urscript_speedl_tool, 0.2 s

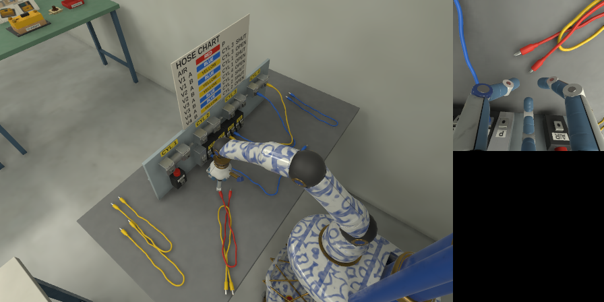R -34 970 592, -9 99 6, -88 -5 -47, 36, tips 0 -26 147, 23 13 146, -22 13 146. Base. Camera 1042, 0 79 61, 100 0 0

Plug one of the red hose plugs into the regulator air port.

speedl(in_tool([0.112, 0.031, 0.072, 0.18, 0.31, 0.35]), a=5)
rq_move(191)
set_thumb([0.000, 0.000, 0.000])
set_index([0.000, 0.000, 0.000])
set_middle([0.000, 0.000, 0.000])
set_base([0.000, 0.000, 0.00])
